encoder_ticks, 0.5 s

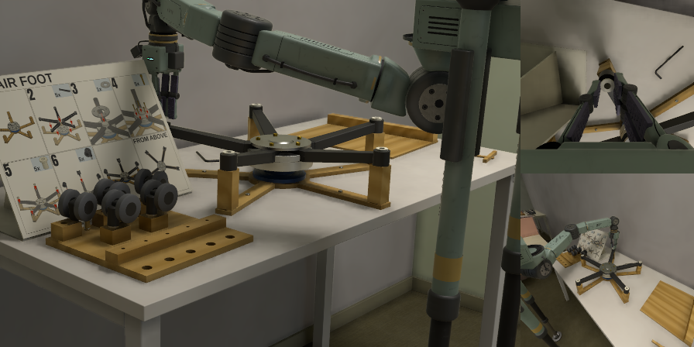R joints -34 103 91 59 78 96 -33, 872 46 145, 1 0 -100, 13 -99 0, 21. Torso joints 600. Base. Camera -487 1323 513, 62 -74 -26, -76 -65 3
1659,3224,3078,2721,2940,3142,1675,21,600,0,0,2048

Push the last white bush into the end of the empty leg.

1658,3211,3087,2723,2945,3133,1676,0,600,0,0,2048
